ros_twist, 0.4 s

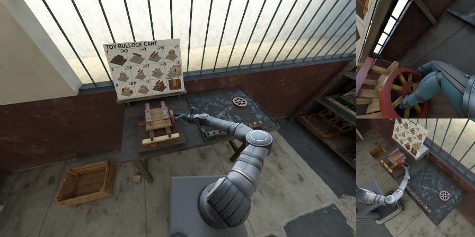R 552 179 836, -15 99 -2, 85 12 -52, 69, tips 12 -3 105, 17 79 106, 4 78 105. Base. Camera 17 156 1447, 65 -2 -76, -3 -100 0

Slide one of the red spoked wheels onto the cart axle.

twist: {linear: {x: 0.000, y: 0.000, z: 0.000}, angular: {x: 0.00, y: 0.00, z: 0.00}}
gripper: {position: 0.074}
thumb: {thumb_x: -0.004, thumb_y: -0.033, thumb_z: -0.004}
index: {index_x: 0.001, index_y: 0.023, index_z: -0.001}
middle: {middle_x: 0.000, middle_y: 0.016, middle_z: 0.000}
cmd_vel: {linear: {x: 0.000, y: 0.000}, angular: {z: 0.000}}
